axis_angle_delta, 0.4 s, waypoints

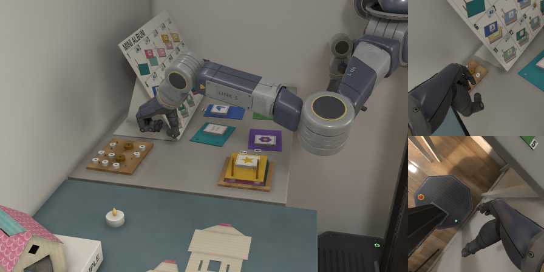R 102 -169 762, -65 4 -76, 76 7 -64, 96, tips 15 -12 123, 21 106 124, 4 106 125, -13 107 122, -28 104 102. L 581 284 877, -7 -14 -99, -91 42 0, 12, tips 17 -28 106, 18 -66 107, 6 -43 74, -10 -40 66, -22 -39 60. Base. Camera 273 1249 1401, 19 -87 -46, -98 -21 0

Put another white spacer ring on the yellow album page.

right position: 0.0 0.0 0.0; rotation: 1.00 0.01 -0.01 0.1
left position: 7.8 0.6 -0.6; rotation: -0.11 0.02 0.99 25.5; gripper: 1.2; thumb: 0.0 0.0 -0.1; index: 0.0 0.1 0.0; middle: 0.0 0.0 0.0; ring: 0.0 0.0 -0.1; little: 0.0 0.0 0.0
